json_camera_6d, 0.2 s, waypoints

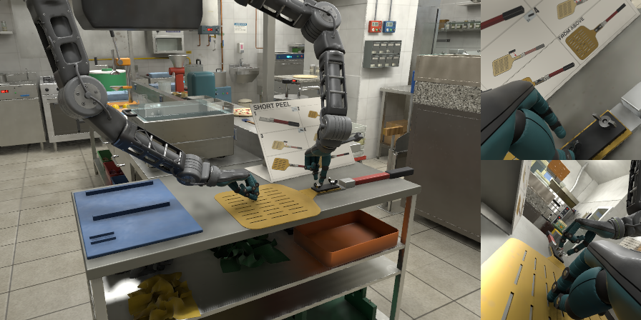R 34 118 1187, 54 79 30, 80 -59 12, 0, tips 15 50 122, 25 52 126, 6 54 127, -10 42 59. L 259 59 1235, 1 95 31, 31 30 -90, 9, tips 15 -30 124, 15 -64 126, 6 -44 74, -10 -40 66. Base. Camera 484, -1 -95 -30
{"right": {"position": [0.034, 0.118, 1.187], "rotation": [-0.272, -0.172, 0.947, 0.796, -0.593, 0.120], "gripper": 0.000, "thumb": [0.015, 0.050, 0.122], "index": [0.025, 0.052, 0.126], "middle": [0.006, 0.054, 0.127], "ring": [-0.010, 0.042, 0.059]}, "left": {"position": [0.259, 0.059, 1.235], "rotation": [0.951, -0.106, 0.289, 0.308, 0.296, -0.904], "gripper": 0.009, "thumb": [0.015, -0.030, 0.124], "index": [0.015, -0.064, 0.126], "middle": [0.006, -0.044, 0.074], "ring": [-0.010, -0.040, 0.066]}, "base": [0.000, 0.000, 0.000]}

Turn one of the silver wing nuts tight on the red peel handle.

{"right": {"position": [0.032, 0.125, 1.189], "rotation": [-0.274, -0.171, 0.947, 0.802, -0.584, 0.127], "gripper": 0.000, "thumb": [0.016, 0.049, 0.122], "index": [0.023, 0.046, 0.124], "middle": [0.006, 0.048, 0.124], "ring": [-0.010, 0.042, 0.059]}, "left": {"position": [0.259, 0.055, 1.234], "rotation": [0.644, -0.243, 0.726, 0.765, 0.200, -0.612], "gripper": 0.009, "thumb": [0.015, -0.030, 0.125], "index": [0.015, -0.064, 0.126], "middle": [0.006, -0.044, 0.073], "ring": [-0.010, -0.040, 0.065]}, "base": [0.000, 0.000, 0.000]}
